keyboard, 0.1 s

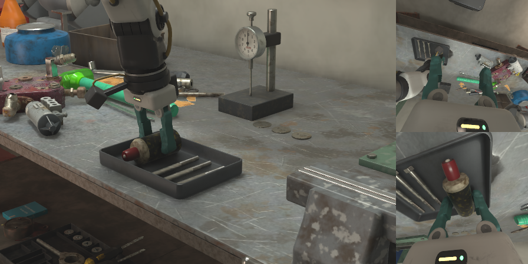R -69 338 922, 10 99 9, -69 0 73, 36. L -244 94 896, 0 100 0, -68 0 73, 72. Camera 373, -1 33 94, 100 2 0

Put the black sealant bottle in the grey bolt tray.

R> z15
